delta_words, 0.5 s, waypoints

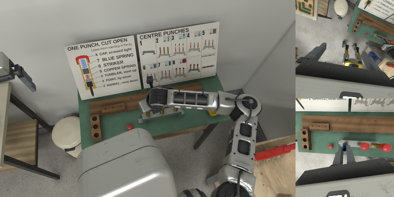R 4 838 402, -15 94 30, 89 0 46, 12. L -367 484 270, 0 100 0, 95 0 31, 110. Base. Camera 1024, 0 89 46, 100 0 0

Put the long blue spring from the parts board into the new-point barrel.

R down 4 away 1 tipnear 7 tipright 3 close 4 L right 0 B500500500
